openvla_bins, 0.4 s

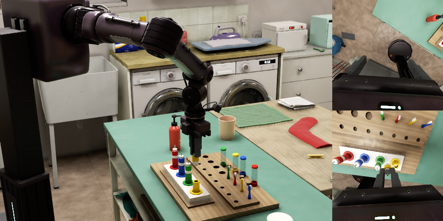R 100 143 1526, 3 95 32, 54 25 -80, 15. L -374 -360 1954, 3 95 32, 69 21 -69, 110. Base. Camera 809, -3 -95 -32

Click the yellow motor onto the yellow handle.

128 158 108 128 128 128 1 128 128 128 128 128 128 255 128 128 128
